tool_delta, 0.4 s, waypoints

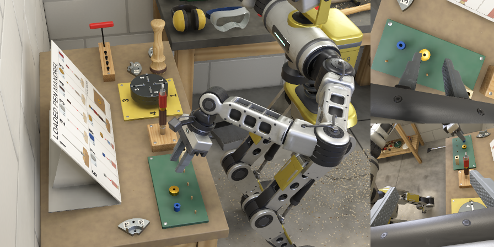R -19 755 1430, 37 54 -76, -92 11 -37, 110. L 8 1030 1003, -41 90 -14, -33 -1 94, 34. Base. Camera 1146, 2 66 75, 100 -3 0

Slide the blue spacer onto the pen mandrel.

R500500500 L506434538503502496500 B500500500
